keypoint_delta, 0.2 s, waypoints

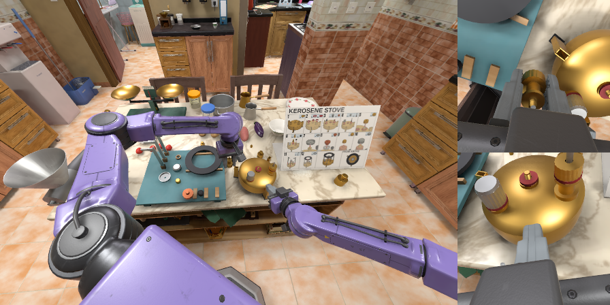R 167 608 337, -28 51 81, 95 -1 33, 0. L 3 556 426, -1 100 0, 96 1 27, 28. Base. Head 31 49. Camera 702, 0 75 66, 100 0 0

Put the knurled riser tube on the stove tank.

R500508502501504497501504497 L574490507489500508515501492 B500500500 E499500
